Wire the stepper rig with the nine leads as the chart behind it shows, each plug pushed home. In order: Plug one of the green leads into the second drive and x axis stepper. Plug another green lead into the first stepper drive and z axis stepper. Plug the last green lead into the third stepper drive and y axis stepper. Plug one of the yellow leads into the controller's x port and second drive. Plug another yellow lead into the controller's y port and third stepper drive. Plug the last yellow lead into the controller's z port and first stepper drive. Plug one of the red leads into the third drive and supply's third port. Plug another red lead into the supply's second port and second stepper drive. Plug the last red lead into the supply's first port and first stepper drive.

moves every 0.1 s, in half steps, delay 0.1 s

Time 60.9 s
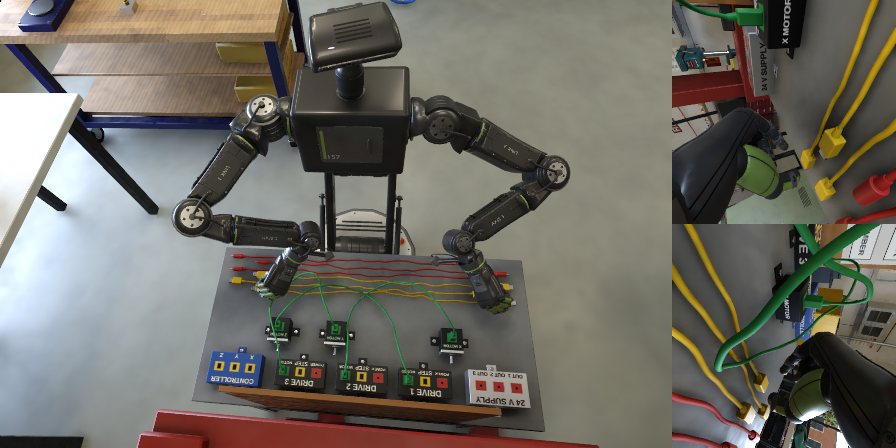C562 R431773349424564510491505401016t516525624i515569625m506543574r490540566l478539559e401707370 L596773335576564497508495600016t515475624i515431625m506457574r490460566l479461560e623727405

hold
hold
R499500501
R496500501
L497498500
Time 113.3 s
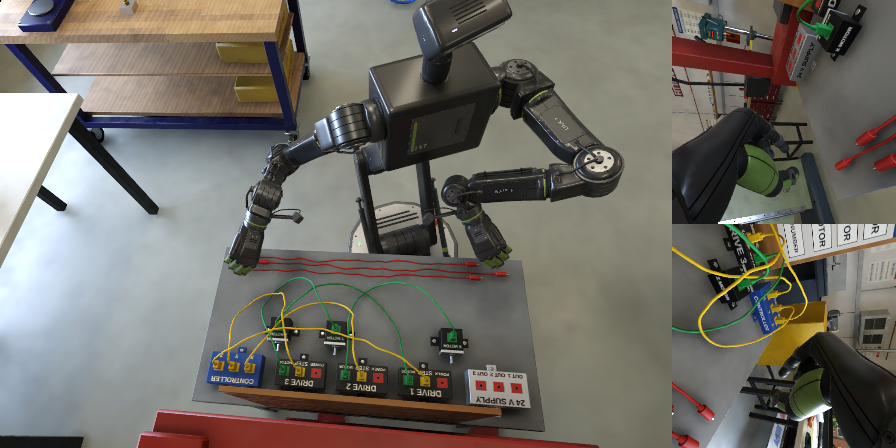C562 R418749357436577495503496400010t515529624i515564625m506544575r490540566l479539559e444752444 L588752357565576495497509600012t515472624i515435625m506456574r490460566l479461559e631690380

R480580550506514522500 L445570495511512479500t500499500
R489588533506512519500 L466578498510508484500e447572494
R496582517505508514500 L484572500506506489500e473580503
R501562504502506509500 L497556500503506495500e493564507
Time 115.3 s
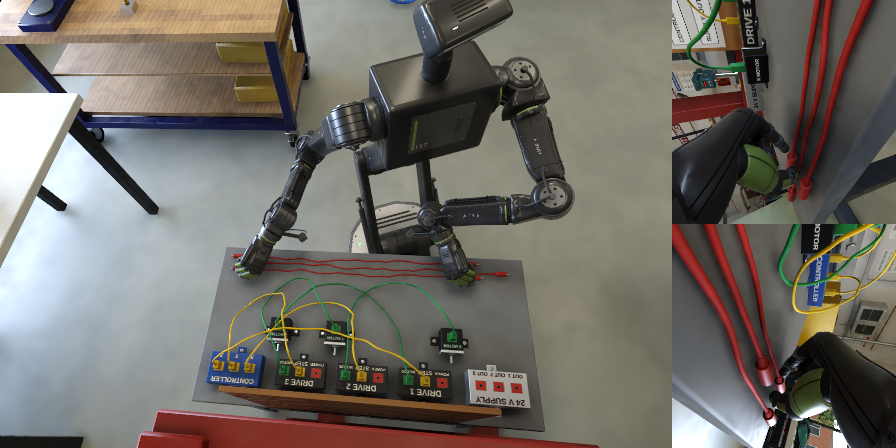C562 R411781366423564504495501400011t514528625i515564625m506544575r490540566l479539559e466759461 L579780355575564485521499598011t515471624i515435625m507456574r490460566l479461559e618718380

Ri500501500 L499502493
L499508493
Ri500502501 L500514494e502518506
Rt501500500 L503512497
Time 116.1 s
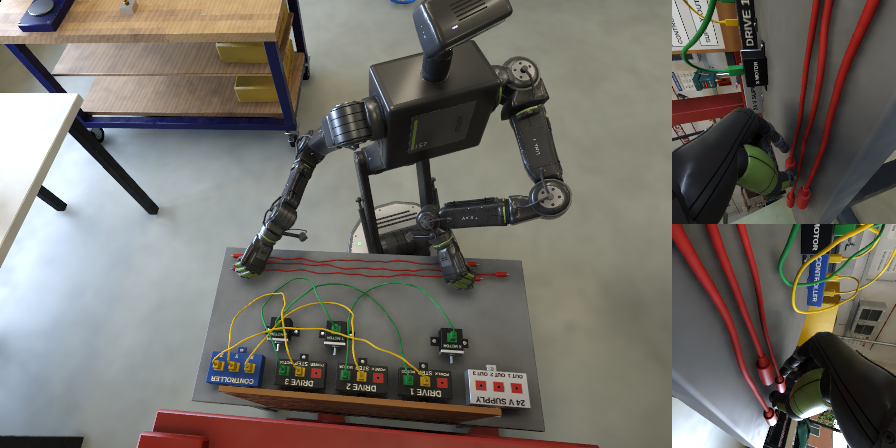C562 R411781367423564504495500400011t514528625i515565625m506544575r490540566l479539559e466759461 L578781353575564485520500598012t512473624i515435625m507456574r490460566l479461559e618720381

Rt501506500i501496500 Lt504494500i501505500
Rt501505500 Lt503494500
Ri501495500 Lt503498500i501505500
Rt501505500i501494500 Li501507500
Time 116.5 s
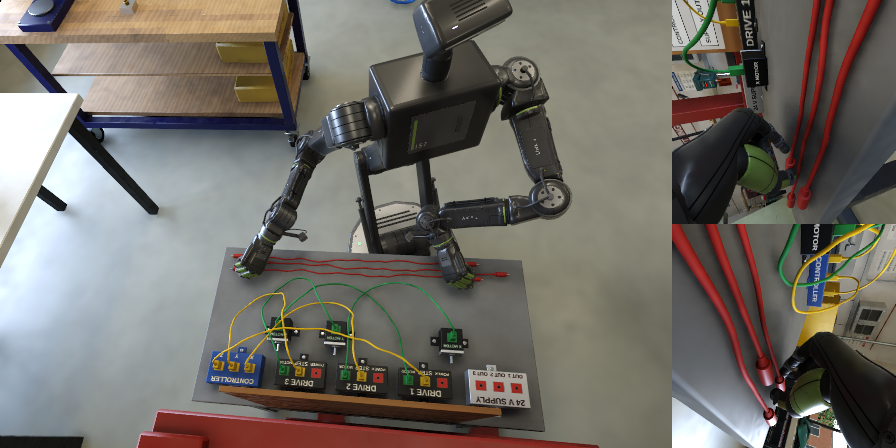C562 R411781366423564504495500400007t515532624i515564626m506544575r490540566l479539559e466759461 L578781353575564484521500598011t512472625i515436626m507456574r490460566l479461559e618720381

Ri501494500 Li501507500
Rt500505500i501492500 Li501508499
Rt500501500i501491499 Li501510499
Rt501507498i502490497m500500499r500500499 Li502510499
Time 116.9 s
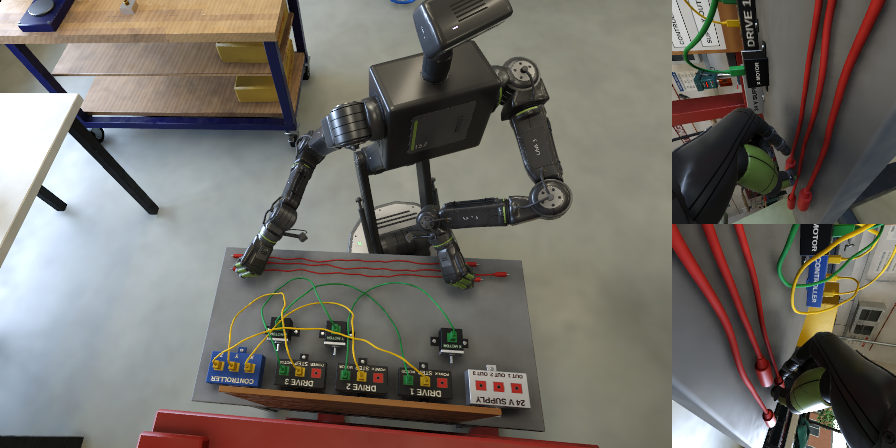C562 R412781366423564504495500400002t515535625i515562627m506544575r490540566l479539559e466759461 L578781352575564484521500598010t512473625i515439627m507456574r490460566l479461559e618720380

Rt502515494i503482493m500500497r500500497l500500498 Li502511498
Rt503522491i505475489l501500497 Lt503496500i501509498
Rt502520492m500500497r500500497 Lt503491498i502513496m500500499r500500499
Rt502520492m500500497r500500497l501501497 Lt504483496i503519493m500500497r500500497l500500498
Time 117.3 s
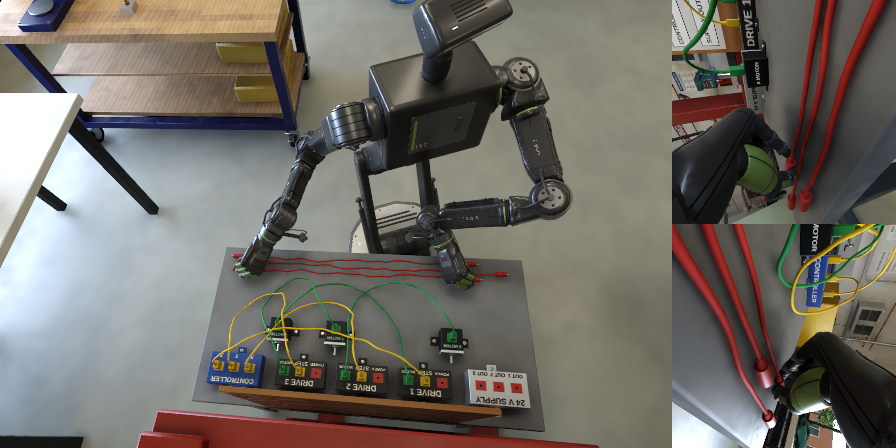C562 R412781366423564504495500400000t515538624i515560626m506544572r490540563l479539557e466759461 L578781352575564484521500598008t512473625i516444627m507456574r490460566l479461559e618720380

Rm500500497r500500497 Lt505477493i505526489
Rm500500497r500500497l500500498 Lt505478493i505526489m500500497r500500497l501500497
Rm500500497r500500497l500500498 Lm500500497r500500497
Lm500500497r500500497l501499498
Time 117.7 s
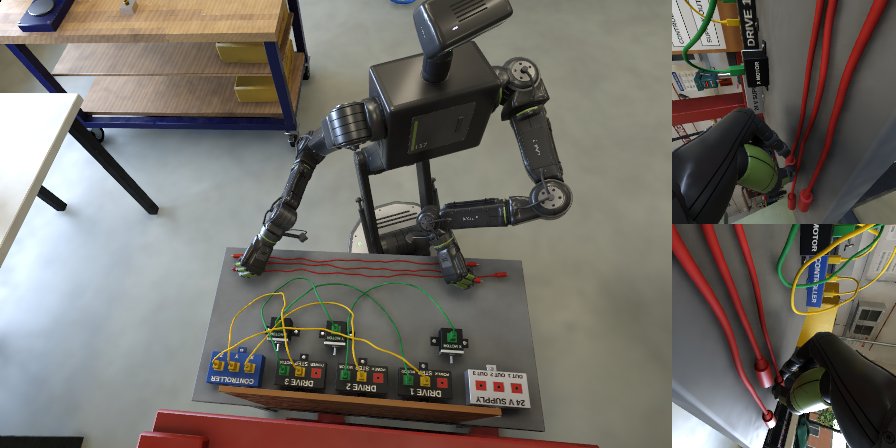C562 R412781366423564504495500400000t515538624i515560626m507544568r490540560l479540554e466759461 L578781352575564484521500598002t512468624i516446626m507456571r490460562l479461556e618720380

Rm500500497r500501498l500501498 Lt505478493m500500497r500500497l500500498
Li505526488m500500497r500500497l500500498
R501494504502502496500m500500497r499501498 L504502504
R503470503499504496500 L504484504503500503500m500500497r500499498l500499498
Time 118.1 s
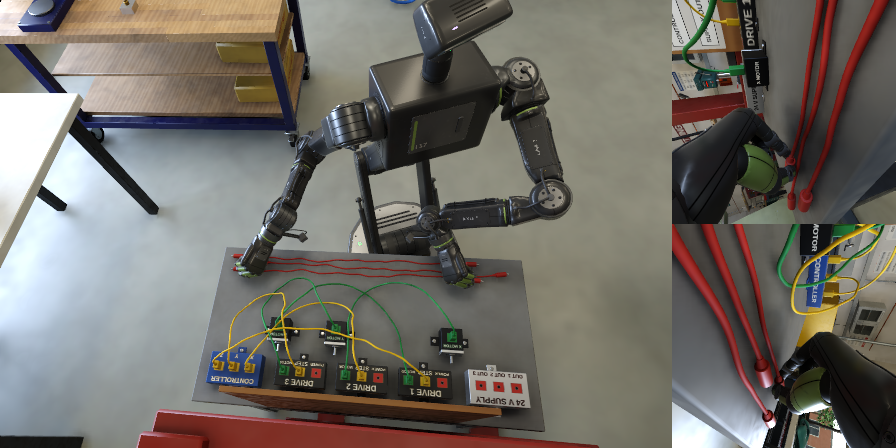C562 R412781366423564504495500400000t515538624i515560626m507544565r490541558l479541552e466759461 L578781352575564484520500598002t512468624i516447626m507456567r491460559l479461554e618720380

R510444496492508494500t502518493i504478491m500501498r500501499l500501499 L503460503501498507500
R519430491485514489500t502512496i503484494m500501498 L503440500500496516500t504482495i503519492m500500497r499499498l500499498
R523428487480520483500t501509497i502487496r500501499 L503430497501496523500t503488497i502513495m500499498r499499499
R524432484477524480500r499501499 L502428496500494527500t504488497l500499499
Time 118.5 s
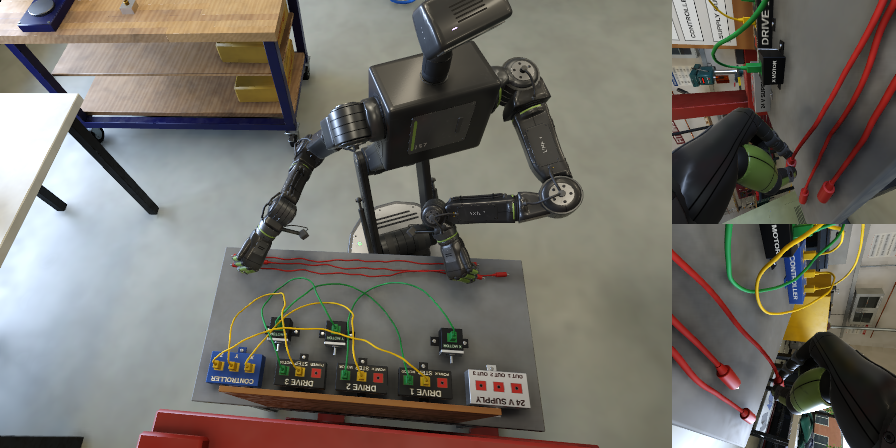C562 R414772365427569504489495401001t515537624i516559626m507545563r490542556l478542551e464760458 L578774352571569486519500598003t512470625i517448626m507456564r490459557l479460552e622716380

R524434484477524480500t501511497i502488496 L500428494500494527500r500498499e537464502
R524434484477522483500 L500430494501494528500
R525436483477522483500 L501432492500494530500e535464506
R528440478476524481500 L501436486500494530500e535452506
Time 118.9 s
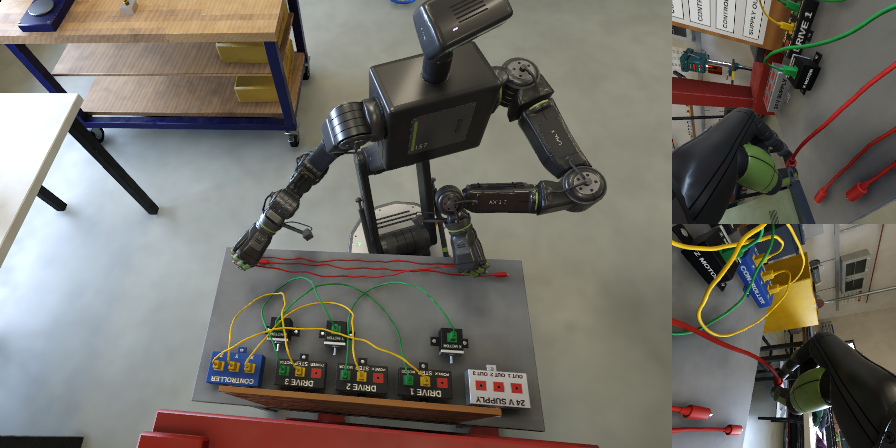C562 R419758362439579503471481406002t515535625i516559626m507545562r490542556l478542551e465765445 L578759351556582489515504599004t513471625i516448626m507455563r490457556l478459551e631710381

R533450471476524481500r500501500 L501444477501494528500t501487496e532464509
R536456463476524481500t501512496 L502452466501494528500e529482512
R541466456478522482500 L504464459500494530500e525496513
R546476446477522480500 L503472449500494530500e525504513
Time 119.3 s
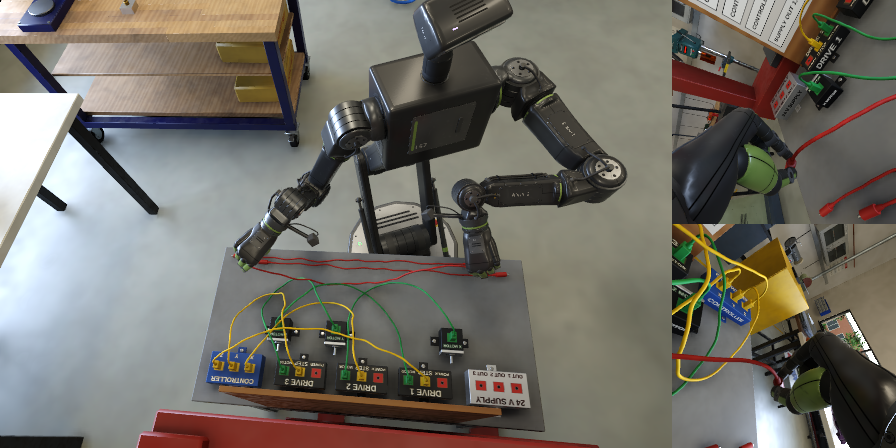C562 R427746354452588496449469420002t515535625i516559626m507545562r490543556l478542551e466768427 L577746345535593491509506599004t512471625i517448626m507455563r490457556l478459551e638702383

R548484439476522481500 L504478441500494530500e521504511
R548488436476522481500 L504486435498494528500t503486497i502514495
R549490435478522482500t502514496i502487496e538496429 L503488431498494528500t503483496i503516494
R551490437476524481500t502516495i502485495e544494432 L504490429500494530500t503481495i503518493
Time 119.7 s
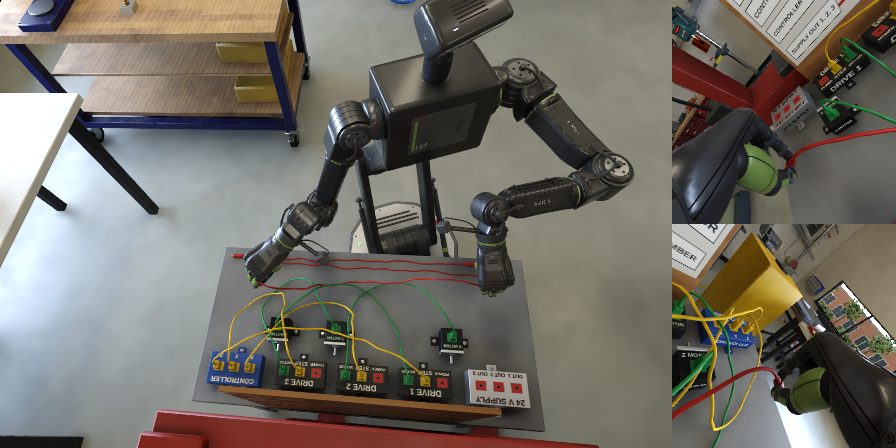C562 R438744339464593487432465436002t515535625i516559626m507545562r490543556l478542551e472769408 L576743331514599492503507600004t512471625i517449626m507455563r490457556l478459551e643703386

R551490437476522481500t503518494i503483494e549494438 L504490429500494530500t504478493i503519492
R551490437476522481500t503520492i504480492 L503492431497494530500t506476492i502519491
R551490437476522481500t503522492i504478491 L503490431497494530500t508474491i502521490
R551492437476522481500t503522491i503477490 L503492431500494530500t509475492
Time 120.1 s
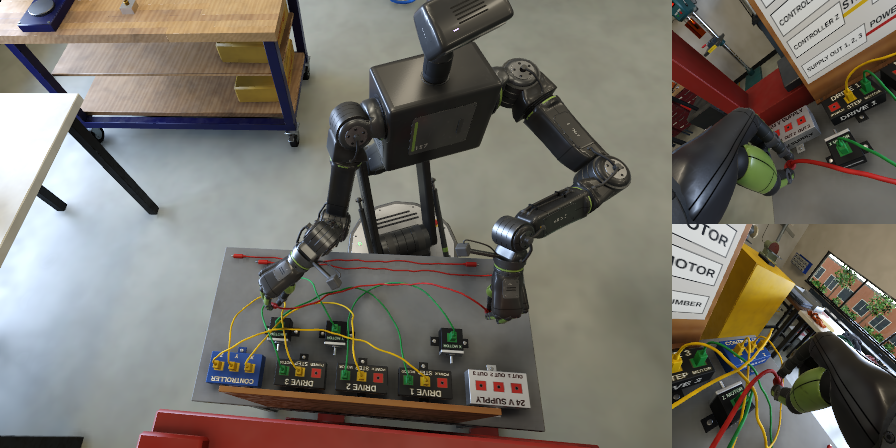C562 R449742325474594476417466456001t515536624i519559626m507545562r490543556l478542551e483767394 L576741315493599492496507600003t508470624i517450625m507455563r490457556l478459551e643706386

R551492437476522481500 L503492431498494528500
R549492438476522481500t506521492 L501492432498494528500
R549492438476522481500e551478461 L503496434498494528500
R551494439476522481500t504520492i504480492e547476466 L501498438497494530500
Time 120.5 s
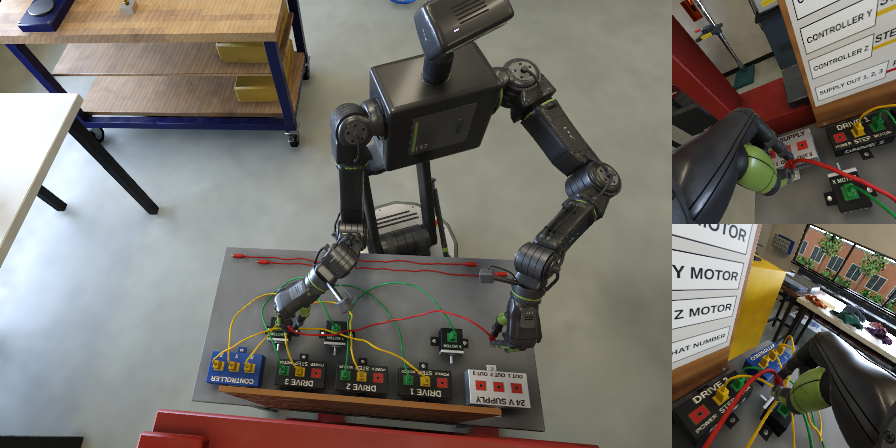C562 R460741310482591463407472476001t515536624i515559626m507545562r490543556l478542551e496763384 L576739299472596492491506599003t509470624i517450625m507455563r490457556l478459551e639710385

R545502445476522481500t503521492i504479492 L501504443498494531500
R537512451476522481500i504480492 L500514449500494530500
R527526461476522481500t502518493i502482493e524494494 L501526462498494528500
R516540473474524480500t502512496i500488496e497506505 L502536472498492528500t510475492
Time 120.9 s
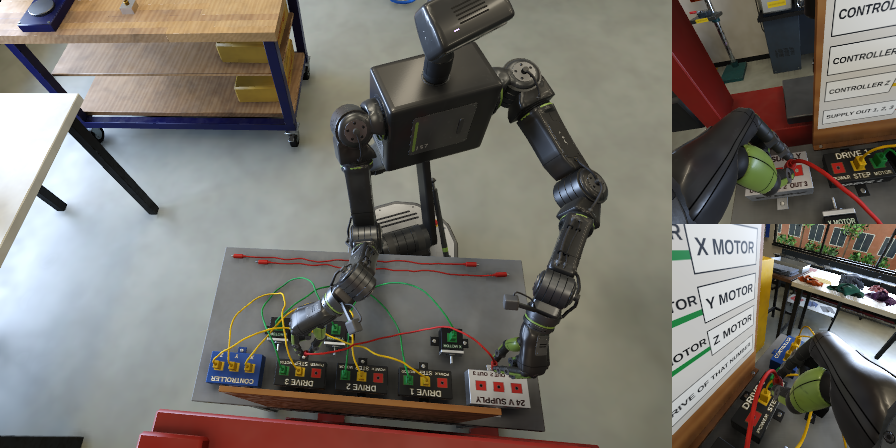C562 R469742297488586450401484497001t516536624i518559626m507545562r490543556l478542551e506759378 L575741286452587490485503599003t509470624i517450625m507455563r490457556l478459551e632713383

R505552482476522481500t502511497i499489496e475516517 L501544483498494525500
R499562487478520484500e466518522 L501550492499496520500t510481495i503516494
R499562493484516488500e465516523 L500548497499496514500t510483496i503513495
R500554497491508492500e465514520 L500542500t509487497i502510497
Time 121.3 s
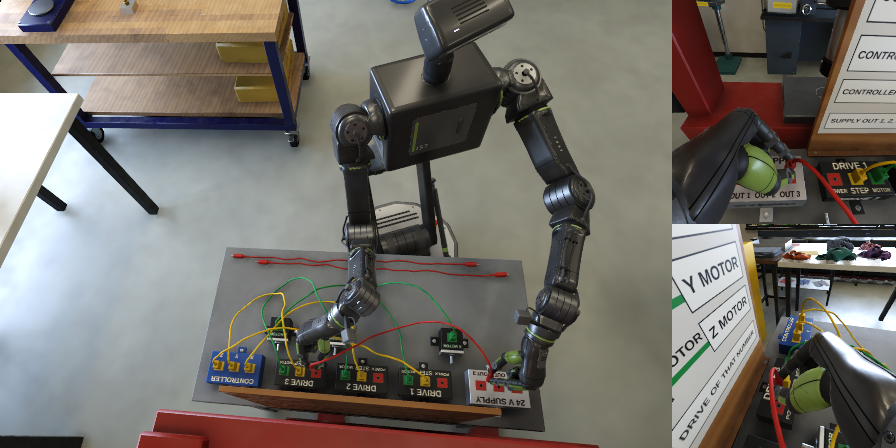C562 R470755292489578438401497514002t516535625i516559626m507545562r490543556l478542551e502761381 L575751282438578488481501598003t510471625i517450625m507455563r490457556l478459551e629720383

R501536501t502512496e472510514 L501526501t502490498
R501516504t500511496i502488496e486504505 Lt501490497i499507497
L501500504t502487496i500509496
Lt503485495i501511495
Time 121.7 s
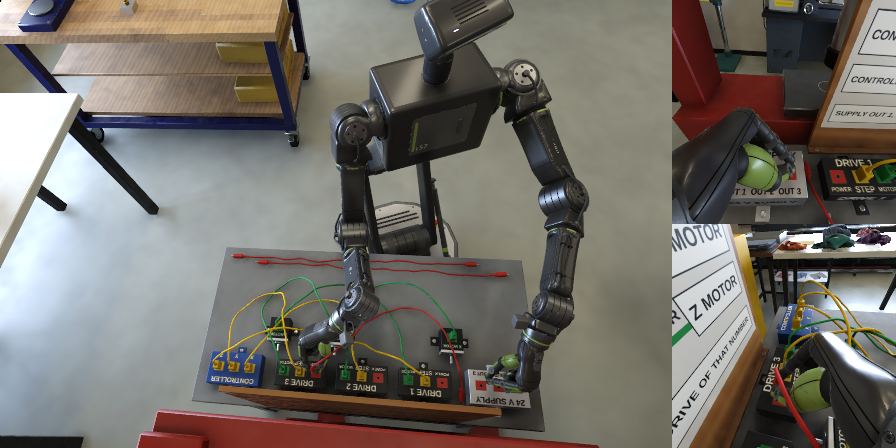C562 R470761291489576436401499517002t515535625i516559626m507545562r490543556l478542551e497764385 L575756282437576487481500598000t513464624i518455624m507455563r490457556l478459551e628724384

Lt504483494i503513494
Lt504480492i503515492
Lt504481493
Lt504491497i502506497m500499498r500499498l500499498
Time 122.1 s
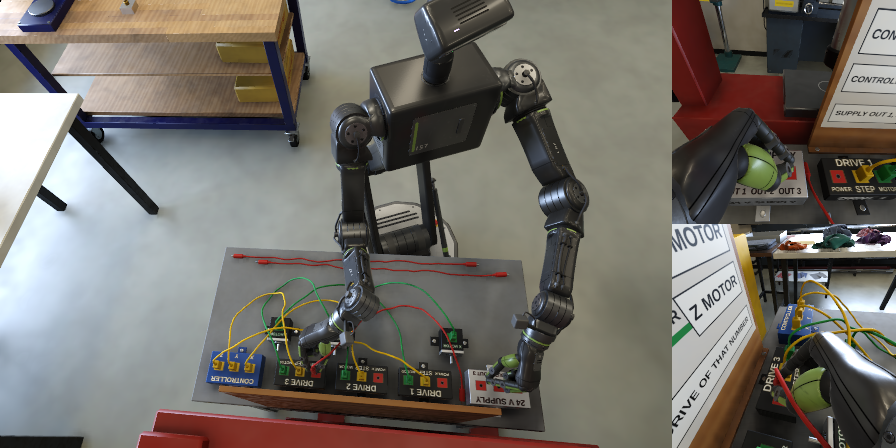C562 R470761291489576436401499516002t515535624i516559626m507545562r490543556l478542551e497764385 L575756282437577487481500598000t511462623i518455623m507455563r490457556l478459551e628724384

Lt503500500i500497501l500499499
Lm500500501r500500501l500500501
Li499499500m500501504r500501504l501501503
Lm500501505r500502504l501502503
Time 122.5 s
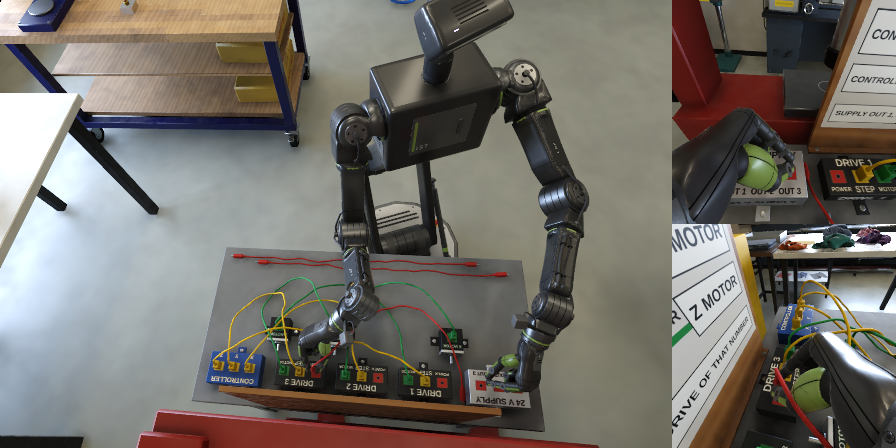C562 R470761291489576436401500516002t515535624i516559626m507545562r490543556l478542551e497764385 L575756282437577487481500598000t513463623i518452625m507455562r490457556l478458551e628724384

Lm500501504r500501503l501501503
hold
Lt501502501i499496501m500501504r500501504l500501504
Lt501499501i499497501m499500507r500502507l500502506
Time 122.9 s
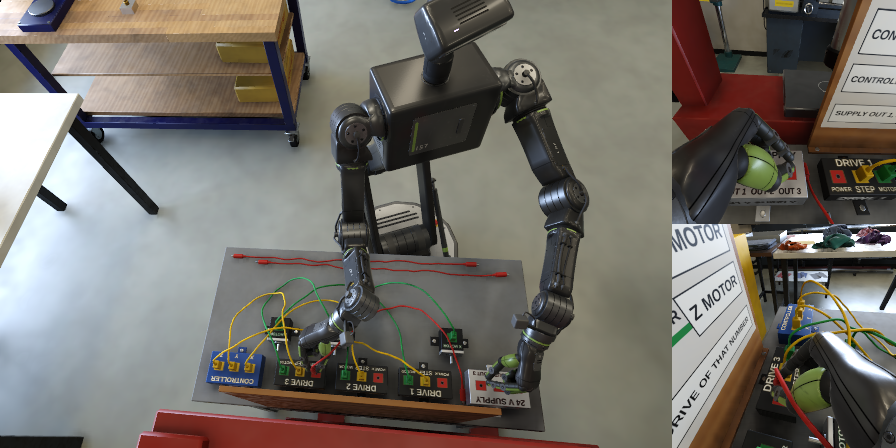C562 R470761291489576436401500516002t515535624i516559626m507545562r490543556l478542551e497764385 L575756282437577487481500598000t513463623i518452624m507456567r490458559l479459554e628724384

R501500501 Lt501498501l500501505
R503508500506500498500e495496494 Lt501496500m500500504
R503516500509500495500e489494491 Lt501495500
R501514501e485496495 Lt501499500
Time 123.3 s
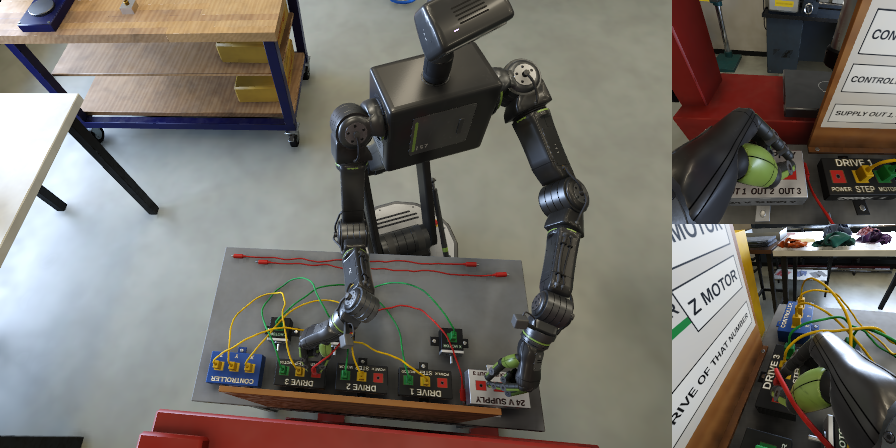C562 R470763291490578439401500516002t515535624i516559626m507545562r490543556l478542551e496764385 L575756282437577487481500598000t514461624i517448626m506456574r490460566l478461560e628724384

R500512503e486498499 Lt502491497i501510497m500500498r500499499l500500499
Re492498499 Lt503483493i503518492m500500497r500500497l501500497
Lt502484494i503517493m500500497
R503498503 Lt501494498i502506498m500500497r500500497l501499497
